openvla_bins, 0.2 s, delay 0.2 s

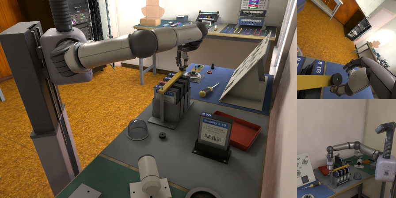R 159 -156 1014, 3 87 50, -35 -45 82, 50, tips 19 3 104, 20 65 106, 5 65 105, -8 34 55. Base. Camera 554, -3 -87 -50

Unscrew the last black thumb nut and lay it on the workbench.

118 129 126 128 134 131 125 128 132 128 128 128 128 128 128 128 128 128 128 128 128 128
